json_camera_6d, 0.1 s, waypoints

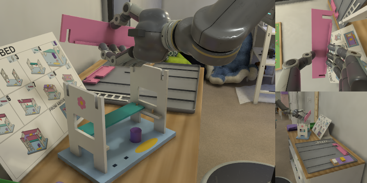R -52 -136 654, -67 -14 73, -8 99 13, 35, tips 0 -30 176, 30 29 178, 0 28 178, -30 28 178. Base. Camera 429, 1 -92 -39
{"arm": {"position": [-0.052, -0.136, 0.654], "rotation": [0.737, -0.029, 0.675, -0.076, 0.989, 0.125], "gripper": 0.035, "thumb": [0.000, -0.030, 0.176], "index": [0.030, 0.029, 0.178], "middle": [0.000, 0.028, 0.178], "ring": [-0.030, 0.028, 0.178]}, "base": [0.000, 0.000, 0.000]}

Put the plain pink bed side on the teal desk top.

{"arm": {"position": [-0.061, -0.086, 0.650], "rotation": [0.656, -0.280, 0.701, 0.074, 0.948, 0.310], "gripper": 0.020, "thumb": [0.000, -0.005, 0.166], "index": [0.030, 0.016, 0.174], "middle": [0.000, 0.015, 0.174], "ring": [-0.030, 0.015, 0.174]}, "base": [0.000, 0.000, 0.000]}
